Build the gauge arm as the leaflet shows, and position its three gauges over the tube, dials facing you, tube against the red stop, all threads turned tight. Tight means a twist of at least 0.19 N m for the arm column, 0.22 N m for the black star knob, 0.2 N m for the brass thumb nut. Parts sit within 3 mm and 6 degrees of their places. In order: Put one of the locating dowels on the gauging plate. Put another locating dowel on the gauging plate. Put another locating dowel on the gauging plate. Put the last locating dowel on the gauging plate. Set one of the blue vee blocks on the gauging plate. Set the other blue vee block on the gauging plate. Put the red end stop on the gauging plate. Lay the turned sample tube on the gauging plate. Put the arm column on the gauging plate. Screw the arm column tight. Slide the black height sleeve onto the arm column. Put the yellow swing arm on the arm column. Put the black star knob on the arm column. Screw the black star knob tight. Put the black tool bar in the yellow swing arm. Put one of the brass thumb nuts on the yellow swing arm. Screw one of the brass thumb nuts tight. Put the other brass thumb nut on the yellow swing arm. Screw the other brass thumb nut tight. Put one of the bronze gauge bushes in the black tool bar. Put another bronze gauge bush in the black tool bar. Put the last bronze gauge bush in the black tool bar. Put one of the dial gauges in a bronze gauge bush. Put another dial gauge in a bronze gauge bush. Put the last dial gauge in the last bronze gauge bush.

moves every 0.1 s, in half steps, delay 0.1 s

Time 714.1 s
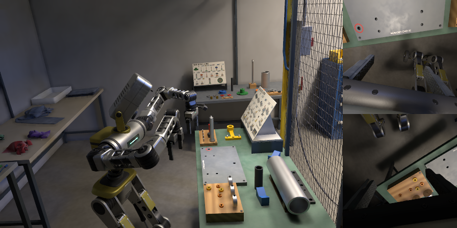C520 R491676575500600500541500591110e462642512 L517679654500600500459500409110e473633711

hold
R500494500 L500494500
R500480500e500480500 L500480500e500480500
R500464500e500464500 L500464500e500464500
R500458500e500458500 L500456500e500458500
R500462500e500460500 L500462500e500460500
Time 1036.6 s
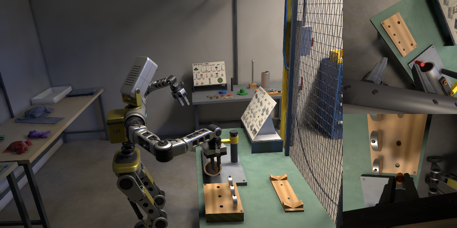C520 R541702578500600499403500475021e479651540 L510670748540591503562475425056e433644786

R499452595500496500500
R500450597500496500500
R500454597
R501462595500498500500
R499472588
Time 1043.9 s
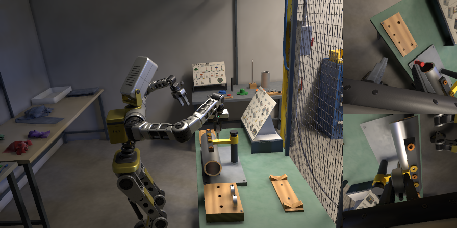C520 R552669628501597526400499505020e501641565 L510670748541591503562475425056e433644786

R484484604
R484498604
R485506605
R485512605
R484516604
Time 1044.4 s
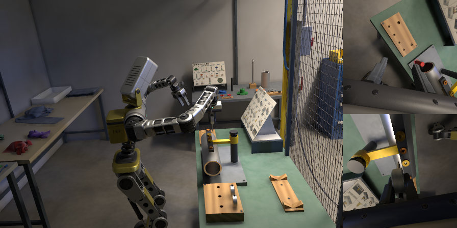C520 R548667654500597526400499505020e508637584 L510670748541591503562475425056e433644786

R486518601
R486516595
R488510573
R493506546
R498502522
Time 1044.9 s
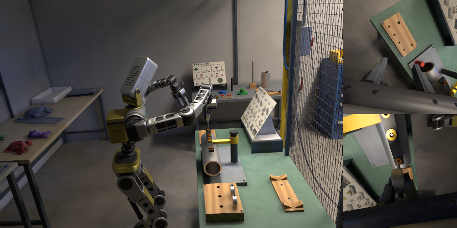C520 R544672679500597526400499505020e510637604 L510670748541591503562475425056e433644786

hold
hold
hold
R498514499
R500528497500498497500
R501536498
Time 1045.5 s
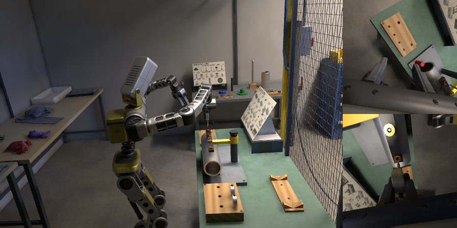C520 R543672682501597526400499505020e510638606 L510670748541591503562475425056e433644786

R500538500500500500500
R500546500
R500552500
R500544500
R498530499
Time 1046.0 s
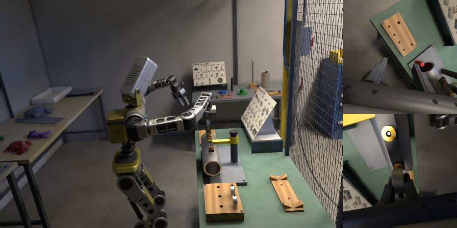C520 R543684682501597526400500504020e510644604 L510670748541591503562475425056e433644786

R498514499
hold
R500502500
hold
R500502500500500500522
hold
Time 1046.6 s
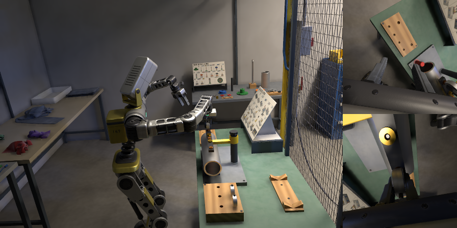C520 R543689682502597526400500505020e510646604 L510670748541591503562475425056e433644786

hold
hold
R500496500
R500482500
R500462500
R500434500
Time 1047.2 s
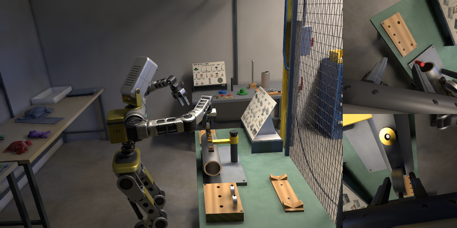C520 R543689682501597526400500505042e510645604 L510670748541591503562475425056e433644786

R500416497
R502426478
R504450454497500500500
R510478422
R512496401497500500500
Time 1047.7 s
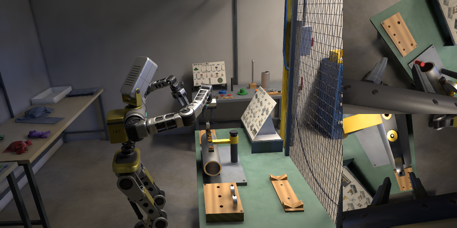C520 R544670677502597525400500505042e509636602 L510670748541591503562475425056e433644786

R513510391494500501500
R513514391494500501500
R513516391494500501500
R513516391493500502500
R511518390492500501500
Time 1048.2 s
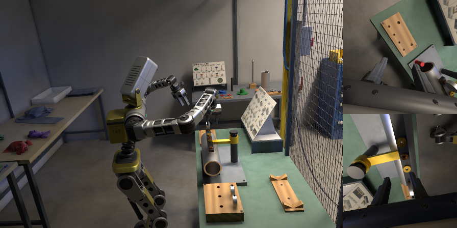C520 R548672648502598522400501505042e507639580 L510670748541591503562475425056e433644786

R513520391492500501500
R513526391492500501500
R512532392492500501500
R512536395490500502500
R512540398489500501500
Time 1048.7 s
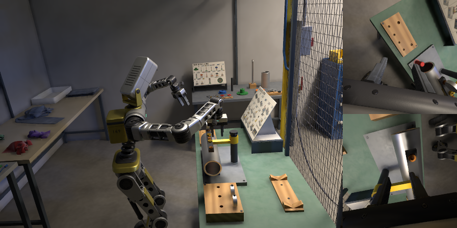C520 R551677621501599515400501505042e499642562 L510670748541591503562475425056e433644786

R514544399490500499500
R511548400492500501500
R512550401492500501500
R511552402493500499500
R511552402494500501500
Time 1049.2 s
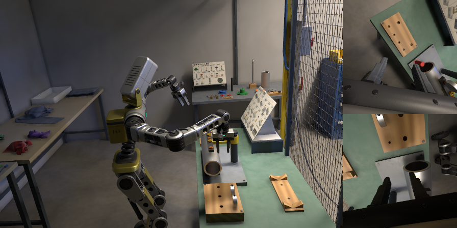C520 R554689593500600507400500505042e492647552 L510670748541591503562475425056e433644786

R511552402494500501500
R511552405494500501500
R512556408496500499500
R510564422496500499500
R506572440
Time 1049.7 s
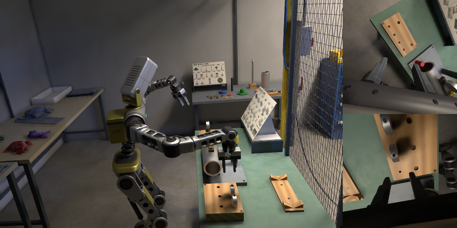C520 R558706565500600502400500504042e488652547 L510670748541591503562475425056e433644786

R503584469
R502590491
R502572501
R502546501
R500520500
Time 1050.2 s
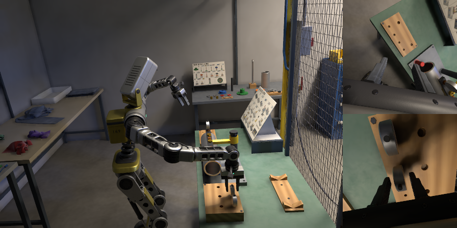C520 R559727556500600501400500504042e488660549 L510670748541591503562475425056e433644786

R500506500
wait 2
R499502502
R499502502497502500467
hold
R500500500500500500500
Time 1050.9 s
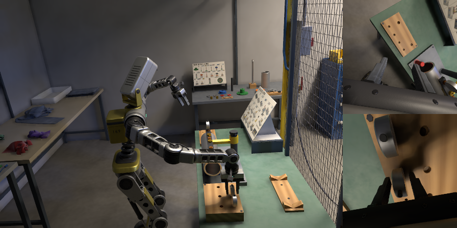C520 R559730556500600500400500505027e488661549 L510670748541591503562475425056e433644786

hold
R500498500
R500484500
R500468500
R500452500
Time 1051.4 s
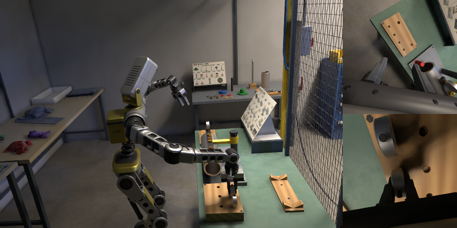C520 R558730556500600500400500505020e488660549 L510670748541591503562475425056e433644786

R499444502e496474492
R501436506e498468493
R498430514
R493426536
R488424561
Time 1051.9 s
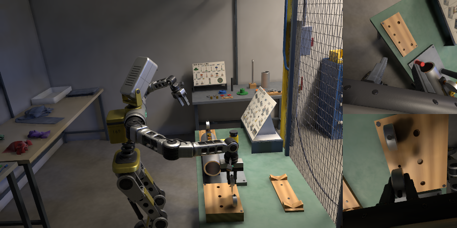C520 R558713558500600500400500505020e487654547 L510670748540591503562475425056e433644786

R486428577
R486432582
R486436585
R486438585
R485440587
